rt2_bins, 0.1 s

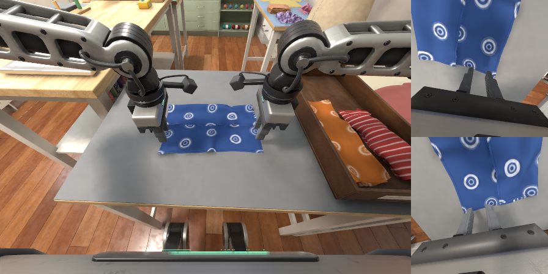R 372 -147 44, 4 0 -100, 100 -7 5, 28. L 364 114 43, 4 0 -100, -100 -4 -4, 28. Base. Head 0 53. Camera 114 0 352, 61 0 -80, 0 -100 0

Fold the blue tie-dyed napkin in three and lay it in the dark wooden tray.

0 123 128 127 128 128 126 184 123 128 127 128 128 130 184 128 128 128 128 128
